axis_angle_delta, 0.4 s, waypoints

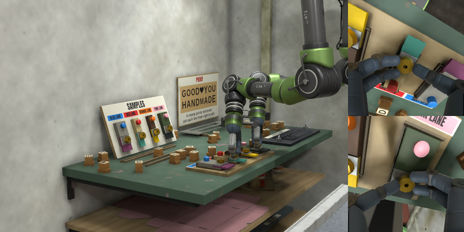R 321 10 33, 3 -5 -100, 43 -90 6, 16, tips 0 -17 128, 12 14 130, -12 17 130. L 319 190 35, 2 -4 -100, -37 93 -5, 17, tips 0 18 129, 12 -17 130, -12 -16 130. Base. Camera -468 1648 435, 57 -81 -16, -82 -58 -1

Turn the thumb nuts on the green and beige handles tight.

right position: -0.1 0.0 -0.2; rotation: 0.01 0.00 -1.00 49.7; gripper: 0.1; thumb: 0.0 1.4 -0.8; index: 0.0 -1.1 -0.6; middle: 0.0 -1.4 -0.6
left position: 0.1 0.0 -0.5; rotation: 0.00 0.00 -1.00 30.4; gripper: 0.0; thumb: 0.0 -1.3 -0.8; index: 0.0 1.1 -0.6; middle: 0.0 1.1 -0.6
base: 0.0 0.0 0.0
